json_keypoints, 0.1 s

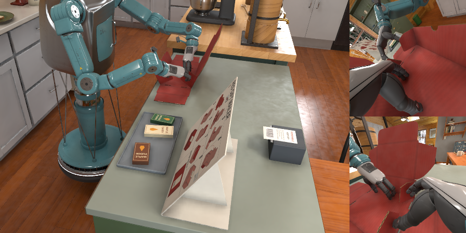R 545 -118 58, -8 70 -71, 99 11 0, 76, tips 15 2 125, 21 92 125, 4 93 125. L 578 20 17, 11 -1 -99, 1 100 -1, 76, tips 15 -1 124, 21 -93 125, 4 -92 125. Base. Camera 795 -1454 739, -15 82 -56, 98 21 4
{"right": {"points": [554.8, -201.7, 142.9, 497.7, -123.0, 57.9, 592.6, -112.0, 58.0], "thumb": [15.1, 1.5, 124.6], "index": [20.8, 91.5, 125.2], "middle": [3.8, 92.6, 125.2]}, "left": {"points": [564.5, 21.0, 136.1, 578.0, 67.8, 16.4, 577.4, -28.5, 17.4], "thumb": [15.0, -1.2, 123.9], "index": [21.0, -92.9, 125.1], "middle": [3.9, -92.1, 125.4]}, "base": [0.0, 0.0, 0.000]}

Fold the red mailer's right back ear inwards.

{"right": {"points": [559.0, -173.6, 137.9, 507.4, -91.1, 52.9, 603.0, -86.8, 53.0], "thumb": [15.4, 1.7, 124.6], "index": [21.4, 91.2, 125.2], "middle": [3.8, 92.8, 125.3]}, "left": {"points": [565.0, 24.5, 121.8, 577.8, 72.1, 1.8, 577.0, -26.3, 3.1], "thumb": [16.1, 1.5, 124.8], "index": [21.9, -92.9, 125.2], "middle": [3.8, -92.2, 125.4]}, "base": [0.1, 0.0, 0.000]}
